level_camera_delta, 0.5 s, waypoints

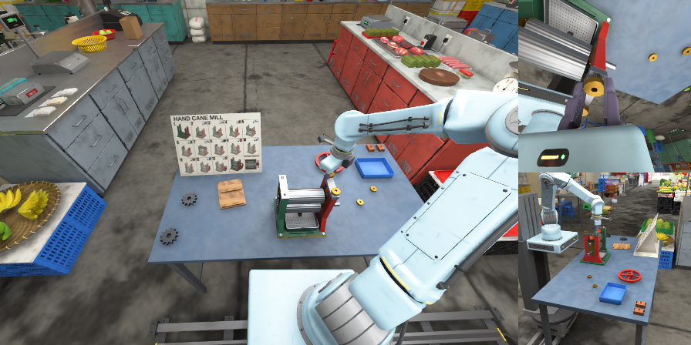R 266 529 461, 0 100 -1, 77 1 64, 27. Base. Head 0 49. Camera 779, 0 76 65, 100 0 0

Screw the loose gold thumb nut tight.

R503500485500625499491 B500500500
